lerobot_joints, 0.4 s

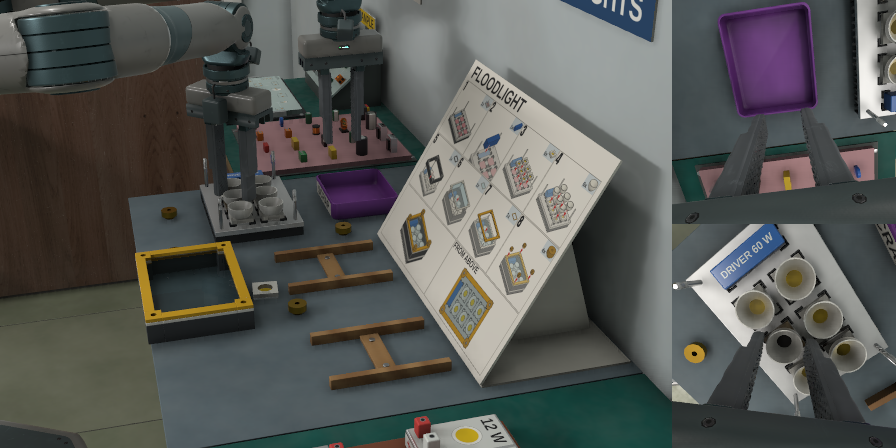R joints 98 -1 -100 86 -82 81 10, 558 132 56, 0 0 -100, 97 -25 0, 43. L joints 92 41 -86 84 -89 95 -17, 688 295 102, 0 0 -100, -87 -50 0, 37. Torso joints 649. Base. Camera 1112 -1189 657, -26 87 -42, 96 27 -2
{"right_j1.pos": 98.0, "right_j2.pos": -1.1, "right_j3.pos": -100.0, "right_j4.pos": 85.9, "right_j5.pos": -81.5, "right_j6.pos": 80.5, "right_j7.pos": 10.4, "right_grip.pos": 33, "left_j1.pos": 92.4, "left_j2.pos": 41.2, "left_j3.pos": -86.1, "left_j4.pos": 83.8, "left_j5.pos": -89.0, "left_j6.pos": 95.3, "left_j7.pos": -17.3, "left_grip.pos": 29, "t1.pos": 649.1, "forward.pos": 0.0, "left.pos": 0.0, "turn_left.pos": 0.0}

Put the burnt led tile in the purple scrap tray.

{"right_j1.pos": 97.7, "right_j2.pos": -1.2, "right_j3.pos": -100.2, "right_j4.pos": 85.8, "right_j5.pos": -81.8, "right_j6.pos": 80.3, "right_j7.pos": 10.5, "right_grip.pos": 33, "left_j1.pos": 92.5, "left_j2.pos": 41.2, "left_j3.pos": -86.1, "left_j4.pos": 83.7, "left_j5.pos": -89.0, "left_j6.pos": 95.3, "left_j7.pos": -17.3, "left_grip.pos": 29, "t1.pos": 649.1, "forward.pos": 0.0, "left.pos": 0.0, "turn_left.pos": 0.0}
